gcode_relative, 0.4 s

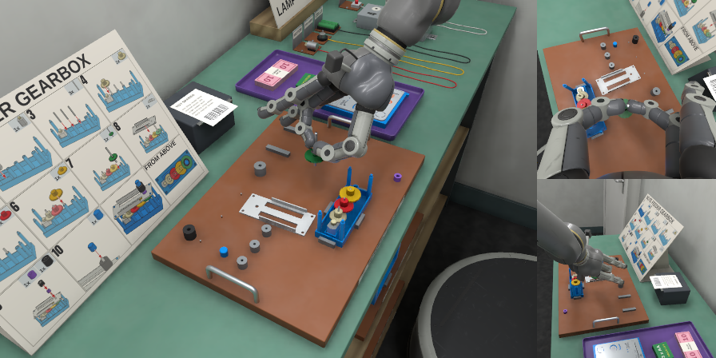R 446 396 119, 22 61 -76, 97 -24 9, 0, tips 0 -14 157, 30 103 174, 0 10 160, -30 100 174. Camera 82 857 624, 51 -50 -70, -73 -68 -5

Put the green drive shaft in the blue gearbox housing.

G91 G1 X-60.2 Y-16.5 Z-4.5 A0.1 B-0.3 C5.2 S0.0
M100 (ring) 0.0 -1.2 0.6
